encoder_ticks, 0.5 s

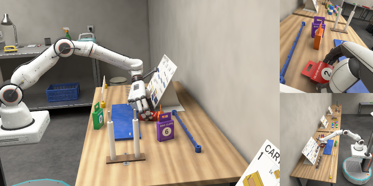R joints -13 48 69 -70 90 121, 773 -15 29, 33 -13 -93, -36 -93 0, 71, tips 21 19 177, 33 111 178, 9 111 178, -14 57 87, -30 57 78. Torso joints 403. Base. Camera 607 -1439 616, 8 95 -31, 99 -10 -5
1902,2599,2832,1257,3071,3422,71,21,19,177,33,111,178,9,111,178,-14,57,87,-30,57,78,403,0,0,2048

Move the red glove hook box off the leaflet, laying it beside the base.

1909,2524,2901,1257,3045,3400,56,22,29,176,33,105,177,9,105,177,-14,59,80,-30,59,73,403,0,0,2048
